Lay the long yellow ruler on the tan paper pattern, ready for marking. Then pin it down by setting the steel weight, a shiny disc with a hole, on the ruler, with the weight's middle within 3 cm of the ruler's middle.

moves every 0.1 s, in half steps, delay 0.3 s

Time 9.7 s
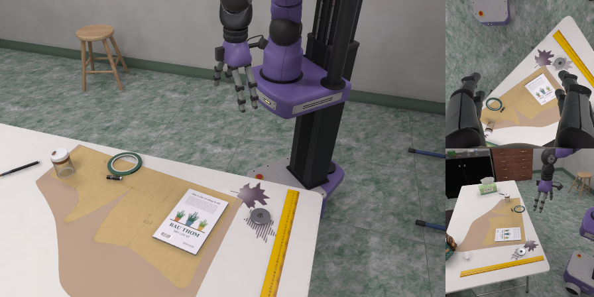C539 R508625463500600500544500410126t518426647i518574647m482574647r482426647e542534533

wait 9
R501502498
R507510483500494500500t500506500i500494500m500494500r500506500
R512522466500488500500t500512500i500489500m500489500r500511500
R516534451500484500500t500511500i500489500m500489500r500511500
R521540441500482500500t500509499i500490499m500490499r500510499
R522542436500482500500t500506500i500489500m500489500r500511500
R522542436500480500500t500505500i500489500m500489500r500511500
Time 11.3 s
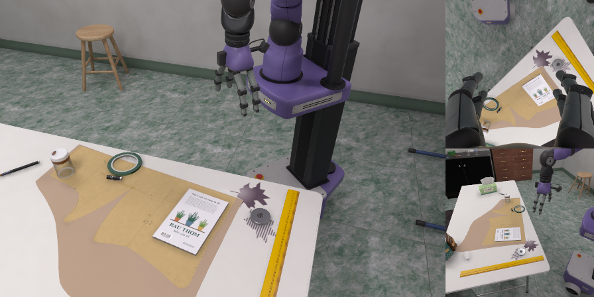C539 R509628460500600500548500412119t518433647i518567647m482567647r482433647e541535530

R522542438498480499500t500505500i500488500m500488500r500512500
R522542438498480499500t500507500i500489497m500489497r500511497
R522542438500480500500t500508500i500489492m500489492r500511492
R522542438499480502500t500508500i500487486m500487486r500513486
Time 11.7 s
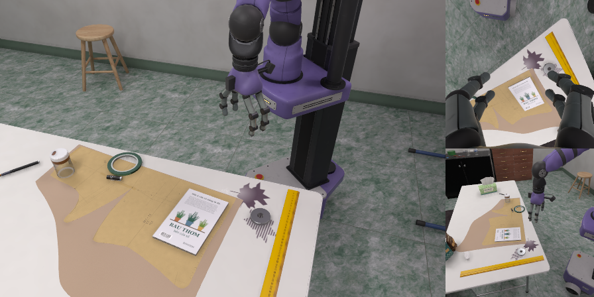C539 R514637446500600501560501420095t518443647i518553647m482553647r482447647e539541518

R522542438498480501500t500509497i500490487m500490487r500510487
R524542438498480499500t500509493i500496493m500496493r500504493
R522542438498482499500t500509490i500498497m500498497r500502497
R520542437498482499500t500508489
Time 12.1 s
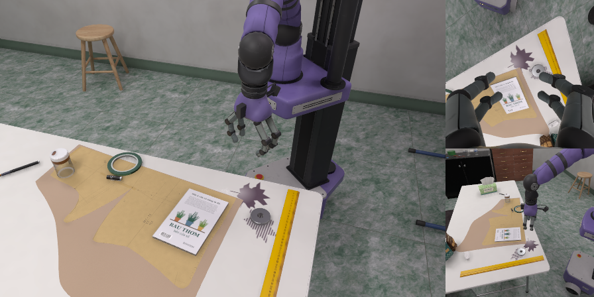C539 R518646432500600501572501430069t518452647i518537639m482537639r482463639e537550505

R522542438500480500500t500504494
R521544440500480500500t500502496
R521544441498482499500t500502497
R520544443498482501500t500502501i500495498m500495498r500505498
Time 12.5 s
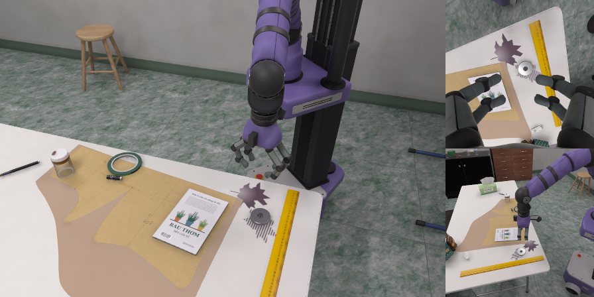C539 R523656418500600500581500442051t518465636i518532631m482532631r482468631e536561494

R519546447498484501500t500500501i500500499m500500499r500500499
R516548451498486499500t500501498i500501500m500501500r500499500
R515548454500488500500t500501497
R515548456500488500500
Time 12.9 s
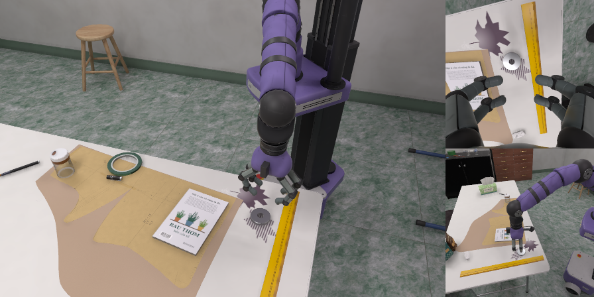C539 R528666405500600500589500454047t518468632i518530630m482530630r482470630e537576483

R515546461498490499500
R514542466498492499500
R508528479499494502500
R504514493
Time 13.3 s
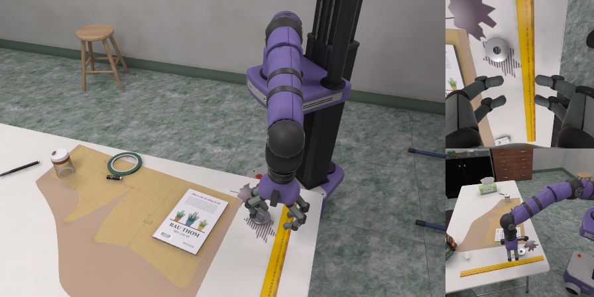C539 R531676395500600501593500463047t518469631i518531630m482531630r482469630e539595475

R503502497
R505502497
R505502497
hold
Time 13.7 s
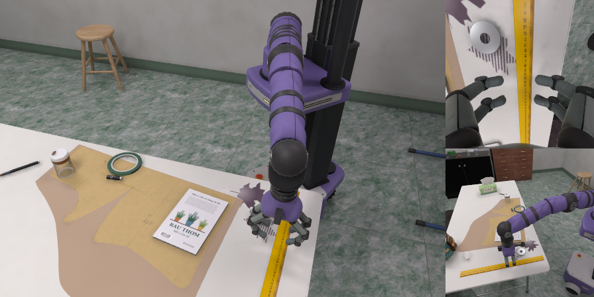C539 R532683390500600500594500467047t518469630i518531630m482531630r482469630e542609472

hold
hold
R493498502
R491498502
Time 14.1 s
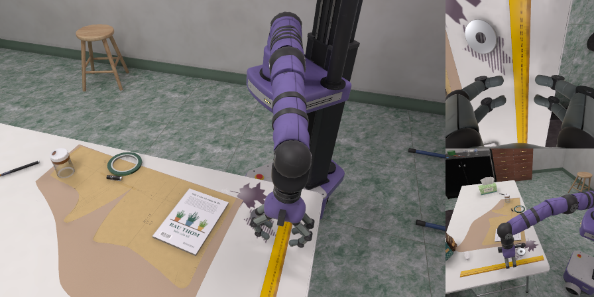C539 R534683389500600500595500468047t518469630i518531630m482531630r482469630e543610471

R496508499
R506528500
R508540500
R506540502
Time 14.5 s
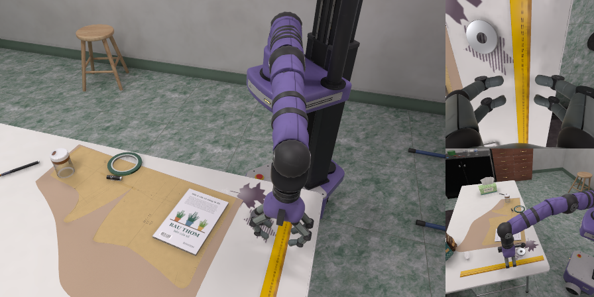C539 R533683390500600500595500468047t518469630i518531630m482531630r482469630e542610471

R504534501
R502530501
R501520498
R500508500
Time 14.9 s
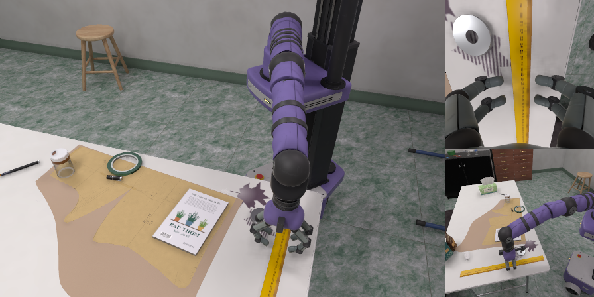C539 R534691390500600500595500468047t518469630i518531630m482531630r482469630e543615471

hold
hold
hold
R502500501
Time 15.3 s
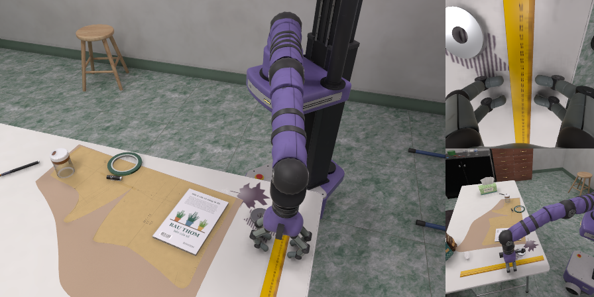C539 R534695390500600500595500468047t518469630i518531630m482531630r482469630e543617471

hold
R500502500
R500504500
hold
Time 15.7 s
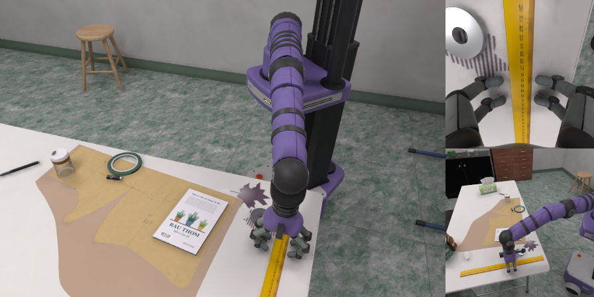C539 R534695389500600500595500468047t518469630i518531630m482531630r482469630e543617471

R500504500i500501501m500501501
Rr500500501
hold
Rt500502500i500498501m500498501r500502501
Rt500504500i500496500m500496500r500505500
R501502502t500506500i500495500m500495500
R499502502t500505500i500495500m500495500r500505500
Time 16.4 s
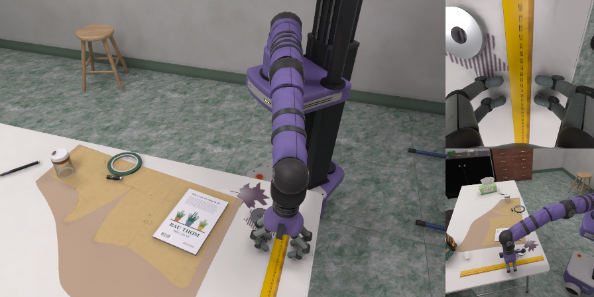C539 R534695389500600500595500468046t518469630i518531630m482531630r482469630e543618471

Ri500496500m500495500r500505500
Rt500502500i500496500m500496500r500505500
Rt500502500i500496500m500496500r500505500
Rt500502501i500496501m500496501r500504501
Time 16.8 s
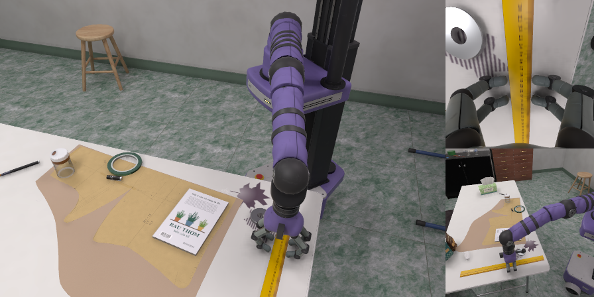C539 R534695389500600500595500468035t518475630i518526630m482525630r482474630e543617471

Rt500503501i500496501m500500501r500500501
Rt500504500i500501500m500501500
Rt500500499i500498499m500498499r500503499
Rt500502497i500494497m500494497r500506497
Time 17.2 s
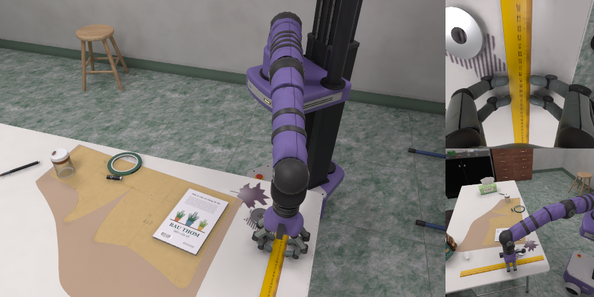C539 R534695389500600500595500468029t518477631i518522631m482522631r482478631e543617471

Rt500504497i500490496m500490496r500509496
Ri500490496
hold
R500500500
R500496500
R500490500
R500482500
R499478502
R499474502
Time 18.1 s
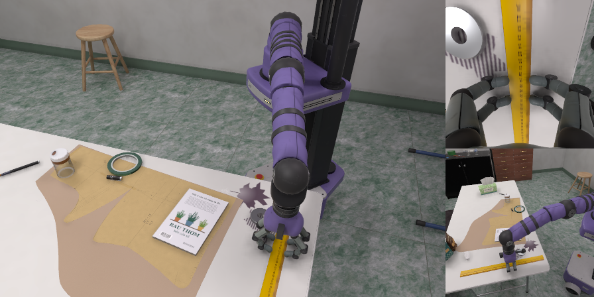C539 R534695389500600500595500468029t518477630i518522630m482522630r482478631e543617471

R500472500
R502480501
R500488500
R500492500
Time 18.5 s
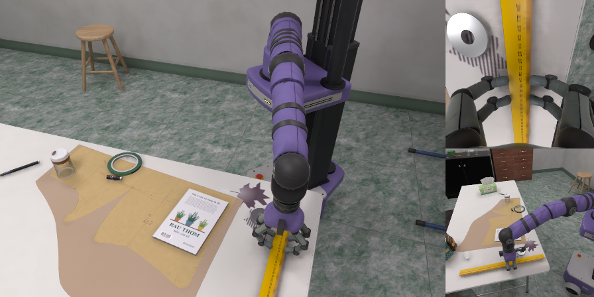C539 R534691390500600500595500468029t518477630i518522630m482522631r482478631e543613471

hold
hold
hold
R485486508500502500500
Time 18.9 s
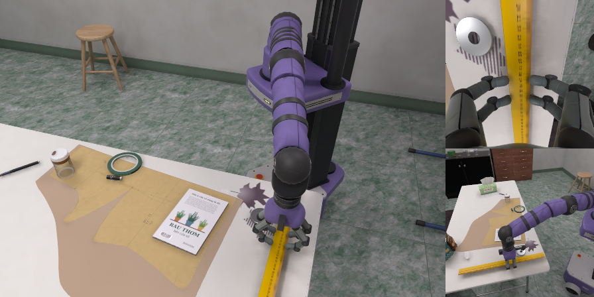C539 R534688390500600500595500468029t518477630i518522630m482522631r482478631e543611471

R469470520500506500500
R445468534498510499500
R429480546498512499500
R416490553500514500500
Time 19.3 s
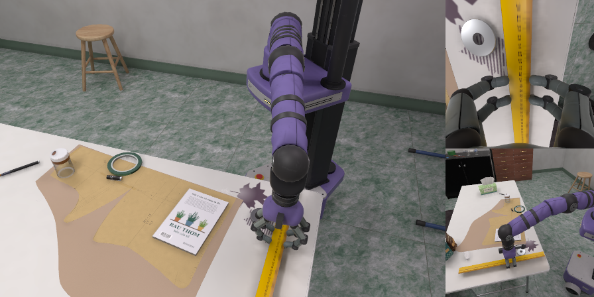C539 R531685392500600500594501466029t518477630i518522630m482522631r482478631e540605472

R412496554500516500500e457452525
R410498553501516498500
R408498553500514500500
R407498550502514501500
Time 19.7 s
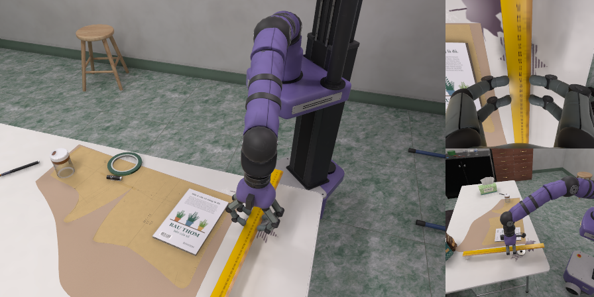C539 R516682401500600500591500458029t518477630i518522630m482522631r482478631e532593477

R406498546502516501500
R403500541500516500500
R402500539500516500500
R401500534500516500500
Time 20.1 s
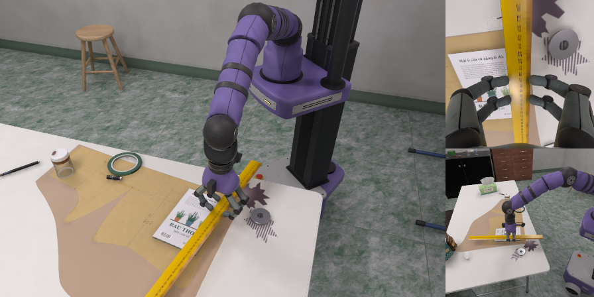C539 R495682412500600500585500447029t518477630i518522630m482522631r482478631e522586483

R401500532500516500500
R399500532499516502500
R402502530499514502500
R411510527500512500500
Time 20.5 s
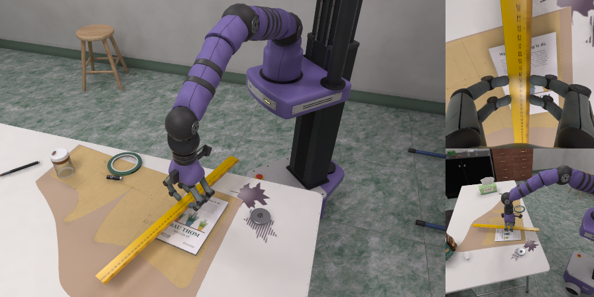C539 R474682420500600500578500437029t518477630i518522630m482522631r482478631e511588488

R424522524500512500500
R448528516500508500500
R470526510499504502500
R488516507499502502500
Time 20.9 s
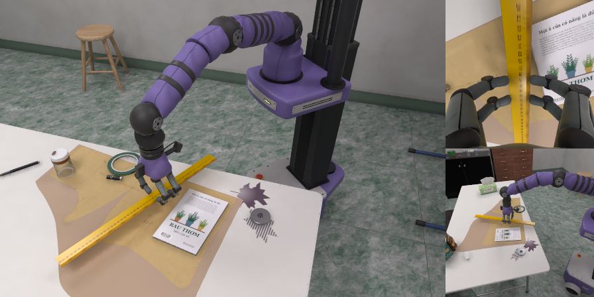C539 R453684427500600500571500429029t518477630i518522630m482522631r482478631e501597491

R497504503
hold
hold
hold
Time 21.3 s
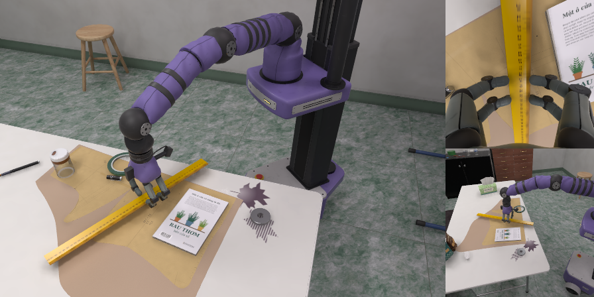C539 R447689429500600500568500427029t518477630i518522630m482522631r482478631e497605492

R500508500
R500516500
R500520500
R500518500
R500518500
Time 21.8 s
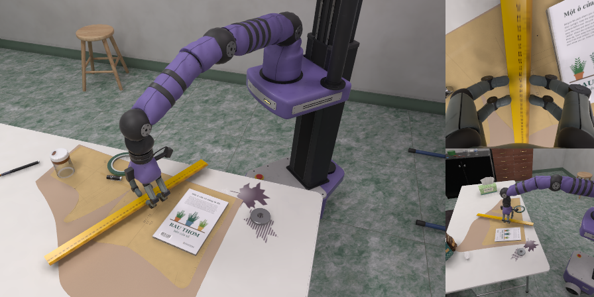C539 R447690429500600500568500427029t518477630i518522630m482522631r482478631e497605492

R500516500
hold
hold
hold
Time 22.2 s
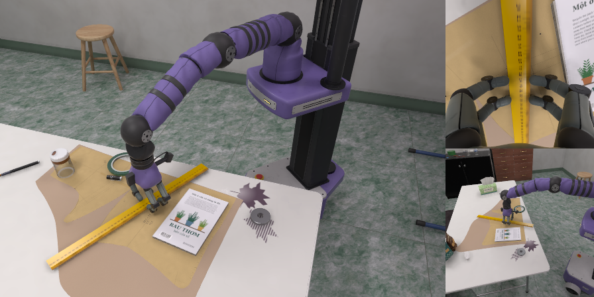C539 R447694429500600500568500427029t518477630i518522630m482522631r482478631e497608492

hold
Rt500505498m500490496r500510496
Rt500502499i500495498m500494498r500506498
R500500500t500496501i500503499m500503499r500497499
Rt500492501i500509500m500508500r500492500
Rt500492500i500510500m500510500r500490500
Ri500507501r500493501
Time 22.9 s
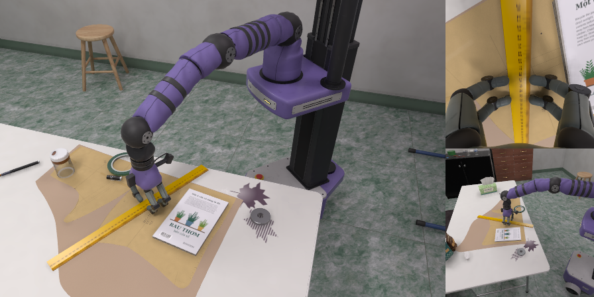C539 R447695429500600500568500427029t518477630i518522630m482522631r482478631e497609492

Rt500497500m500503500r500497500
Rt500499500
R500496500
R502478501
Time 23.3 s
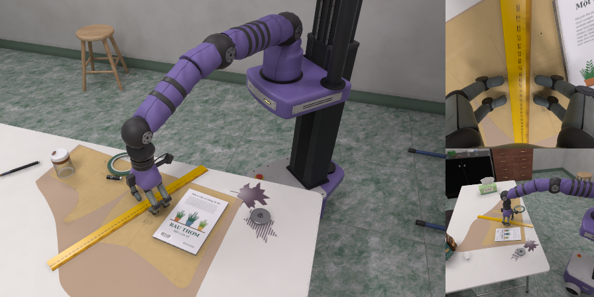C539 R447695429500600500568500427045t518469631i518531630m482531630r482470631e497609492

R504456501
R513440499
R526438495
R557452489
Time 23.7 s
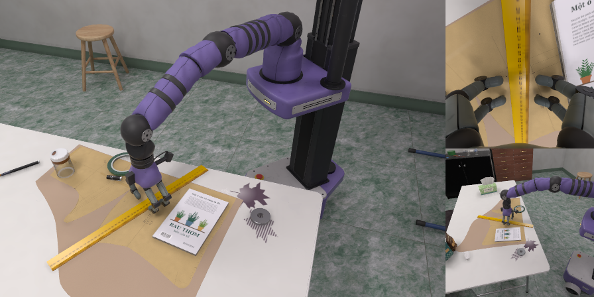C539 R447692429500600500568500427047t518468631i518531631m482531630r482469631e497607492

R583472484499500502500
R599486480498500501500
R603494481498500501500
R603500481498500501500
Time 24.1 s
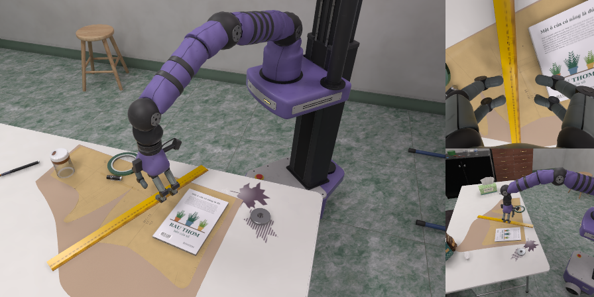C539 R456680427499600500568500427047t518468631i518531631m482531630r482469631e501594492

R605500480498500501500
R603498481498500501500
R603498481499500502500e565472485
R604500480499500502500
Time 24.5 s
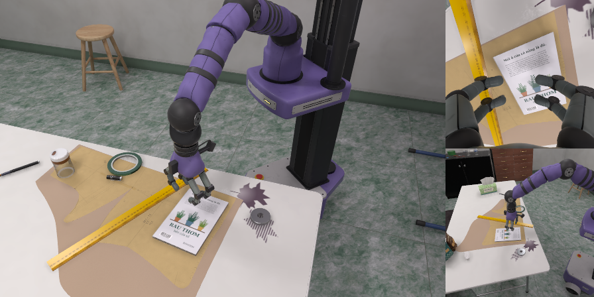C539 R482680422498600497568500427047t518468631i518531631m482531630r482469631e515578490

R604500480497500503500
R599502482
R594504483
R577514485500500500500
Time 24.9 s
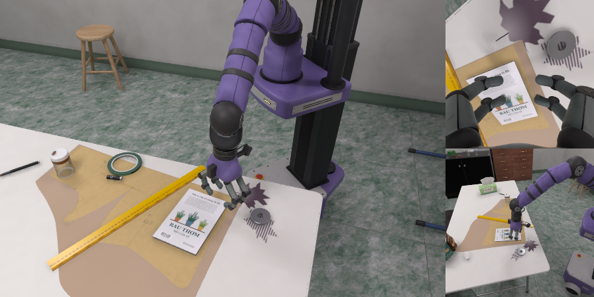C539 R502680418496600496568500427047t518468631i518531631m482531630r482469631e526574488

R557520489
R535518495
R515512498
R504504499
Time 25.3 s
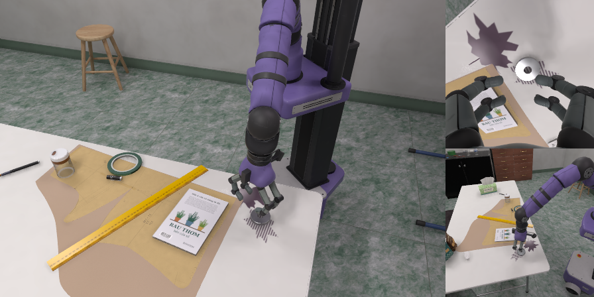C539 R522682414495600495568500427047t518468631i518531631m482531630r482469631e538573485

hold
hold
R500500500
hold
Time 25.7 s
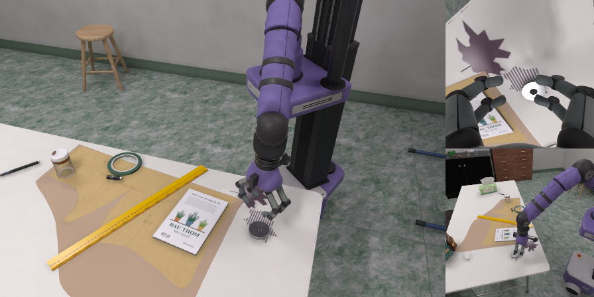C539 R524684414495600495568500427047t518468631i518531631m482531630r482469631e539574484

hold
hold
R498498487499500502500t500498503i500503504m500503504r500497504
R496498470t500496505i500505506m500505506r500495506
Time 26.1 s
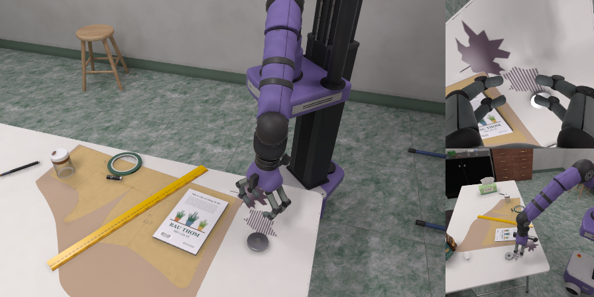C539 R524684414495600495568500427047t518468631i518531631m482531630r482469631e539574484

R494500457
R493502452
R493500452
R493500459
